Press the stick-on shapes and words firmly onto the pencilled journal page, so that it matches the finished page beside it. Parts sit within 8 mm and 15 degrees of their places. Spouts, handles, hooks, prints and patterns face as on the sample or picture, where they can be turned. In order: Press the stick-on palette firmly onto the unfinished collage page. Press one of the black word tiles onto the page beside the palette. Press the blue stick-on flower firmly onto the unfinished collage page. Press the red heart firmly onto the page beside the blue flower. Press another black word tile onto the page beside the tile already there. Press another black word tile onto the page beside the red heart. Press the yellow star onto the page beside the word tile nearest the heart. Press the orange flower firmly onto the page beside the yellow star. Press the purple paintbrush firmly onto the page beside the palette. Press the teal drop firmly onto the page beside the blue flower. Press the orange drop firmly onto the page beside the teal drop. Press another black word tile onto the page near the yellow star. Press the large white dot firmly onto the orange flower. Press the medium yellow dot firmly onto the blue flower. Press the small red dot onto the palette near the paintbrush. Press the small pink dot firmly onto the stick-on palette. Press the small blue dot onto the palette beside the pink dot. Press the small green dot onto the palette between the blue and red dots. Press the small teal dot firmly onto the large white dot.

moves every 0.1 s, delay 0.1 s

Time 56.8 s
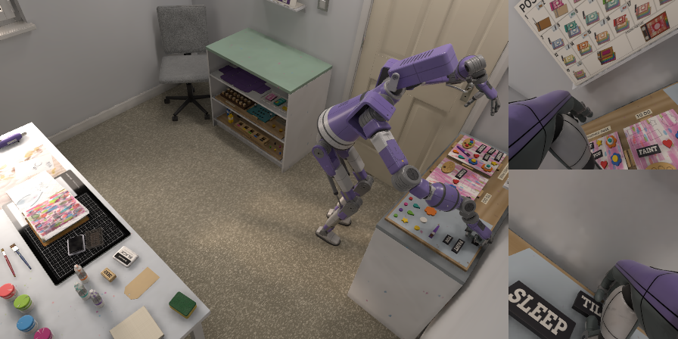C546 R759857484508599493576490435013t517527606i517566608m506543571r490540563e666788517 L772761606500600500415500553096t515512623i521394624m504394625r487393622e768758677

R500500500m500500497
R500493500m500500497r500501497
R501484501m500500497
R505472510500501501500m500500497r500501497
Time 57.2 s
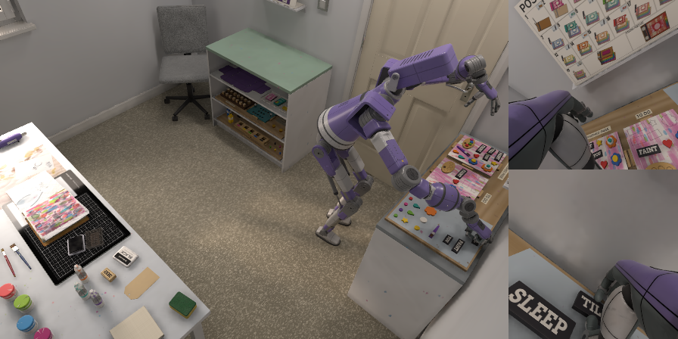C546 R759854484508599493576490435013t517527607i517566608m506543567r490541559e665787516 L772761606500600500415500553096t515512623i521394624m504394625r487393622e768758677

R508468523501501502500
R513474538502502502500m500501497r500501498
R516487547502502502500e514496505
R519494553502502502500e521499509
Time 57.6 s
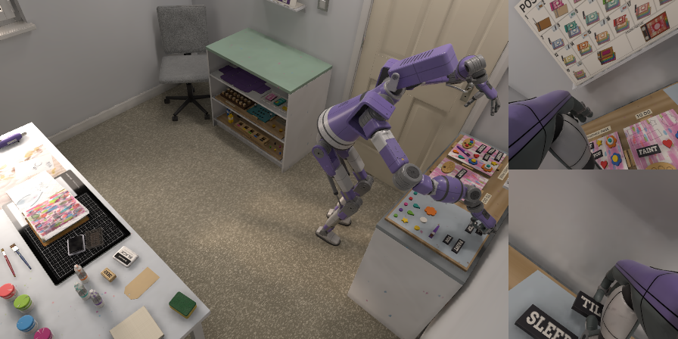C546 R764844498506600495574493433013t517527607i517566608m507544564r490542557e668784516 L772761606500600500415500553096t515512623i521394624m504394625r487393622e768758677

R519498554m500501499r500501499e523502512
R519500554501502502500e525505515
R519500554502502502500e527505518
R519500554502502502500e528504520
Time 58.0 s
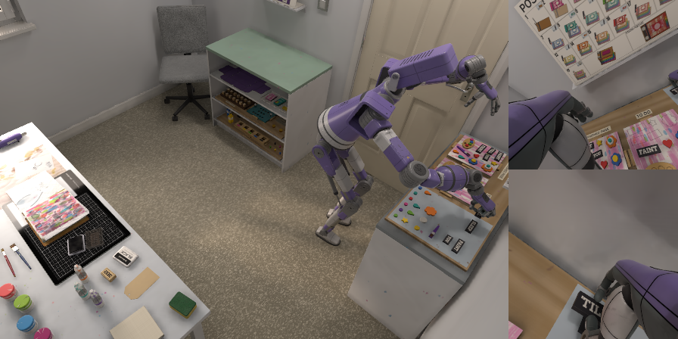C546 R771844521503600497572496431014t517527607i517566608m506545563r490543556e679785522 L772761606500600500415500553096t515512623i521394624m504394625r487393622e768758677

R518500554502502502500e529503522
R518501552502502502500e529504525
R518500553e529504528
R518500554501502501500e529503532
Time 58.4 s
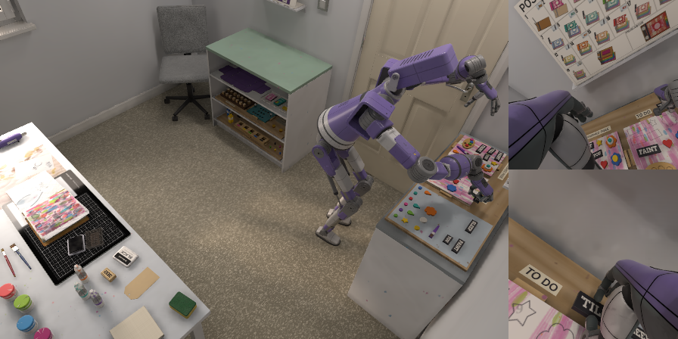C546 R779844544501600500571499429014t517527607i517566608m506545563r490543556e691787533 L772761606500600500415500553096t515512623i521394624m504394625r487393622e768758677

R518500553502502502500e529502535
R519500554502502502500e529501539
R518501552501502502500e527500541
R517503550501502501500e524500543
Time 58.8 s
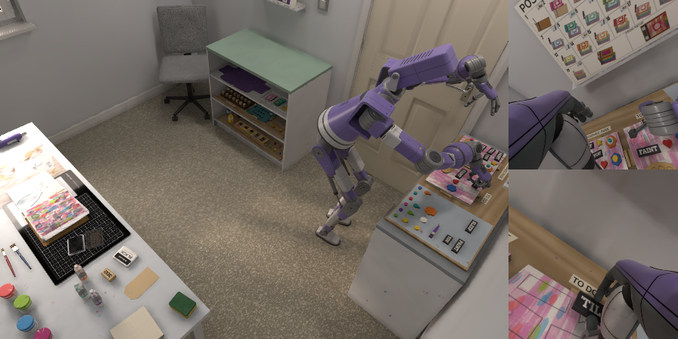C546 R787844566498600502568503427014t517527607i517566608m506545563r490543556e703787549 L772761606500600500415500553096t515512623i521394624m504394625r487393622e768758677

R515507545502502501500e519501542
R510511530
R505514516501501501500
R502510504
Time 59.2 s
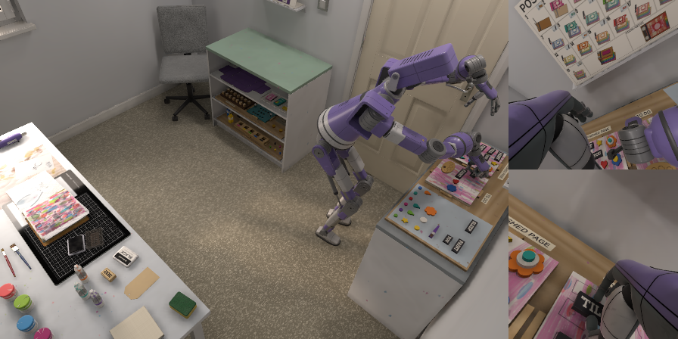C546 R791848580496600504566505425014t517527607i517566608m506545563r490543556e709788563 L772761606500600500415500553096t515512623i521394624m504394625r487393622e768758677

hold
R500500500
hold
hold
